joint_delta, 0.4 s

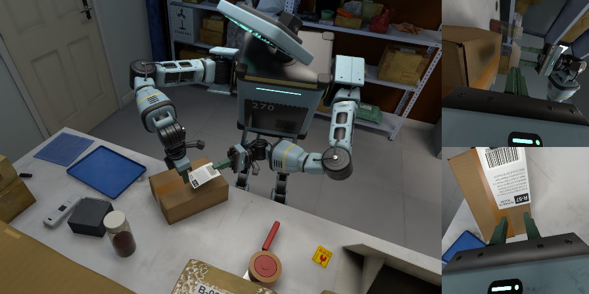R joints 130 52 -112 100 -73 79 -89, 492 -282 958, -10 10 -99, 74 67 0, 34. L joints 92 4 -113 110 -34 -68 14, 400 -186 935, 68 -74 -2, 2 -2 100, 0. Torso joints 430. Base. Camera 1141 -9 1729, -73 -16 -67, -23 97 2

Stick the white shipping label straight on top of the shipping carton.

R456499486531459447537500 L496478492459587536484499 B500500500
